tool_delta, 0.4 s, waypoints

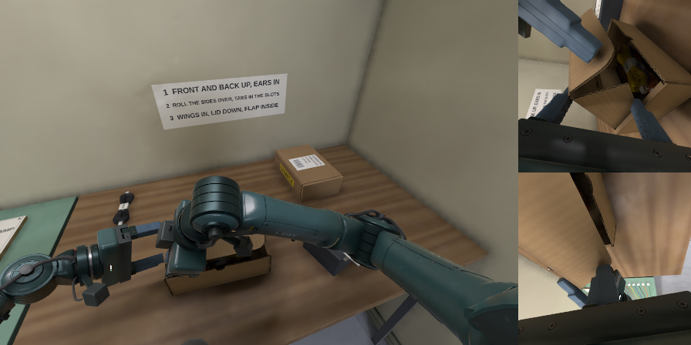R -165 375 238, -53 83 18, 10 27 -96, 0. L -202 410 294, 77 32 56, -27 95 -16, 85. Base. Camera 537, 0 60 80, 100 0 0

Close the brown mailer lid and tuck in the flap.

R501498503500500500501 L500514502497501498503 B500500500
